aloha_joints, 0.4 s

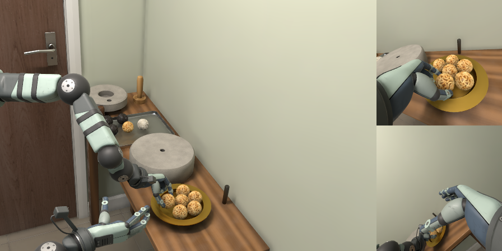R joints 141 59 -4 121 -53 6 3, 515 -218 290, 32 95 5, 95 -31 -3, 81, tips 13 -10 103, 18 89 104, 3 90 105, -11 90 102. L joints 103 -8 43 72 60 20 65, 642 54 67, 49 -27 -83, -50 -87 -1, 27, tips 13 -11 105, 13 -65 105, 5 -37 56, -8 -35 50. Torso joints 677. Base. Camera 520 -959 974, 14 84 -52, 99 -10 9
[1.805, -0.136, 0.748, 1.253, 1.050, 0.356, 1.143, 0.34, 0.013, -0.011, 0.105, 0.013, -0.065, 0.105, 0.005, -0.037, 0.056, -0.008, -0.035, 0.050, 2.460, 1.025, -0.077, 2.107, -0.933, 0.111, 0.049, 1.00, 0.013, -0.010, 0.103, 0.018, 0.089, 0.104, 0.003, 0.090, 0.105, -0.011, 0.090, 0.102, 0.677, 0.000, 0.000, 0.000]

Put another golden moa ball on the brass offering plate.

[1.774, -0.143, 0.730, 1.233, 1.030, 0.374, 1.142, 0.16, 0.013, -0.017, 0.104, 0.013, -0.059, 0.105, 0.005, -0.037, 0.056, -0.008, -0.035, 0.050, 2.460, 1.025, -0.078, 2.107, -0.933, 0.111, 0.048, 1.00, 0.013, -0.010, 0.103, 0.018, 0.089, 0.104, 0.003, 0.090, 0.105, -0.011, 0.090, 0.102, 0.677, 0.000, 0.000, 0.000]
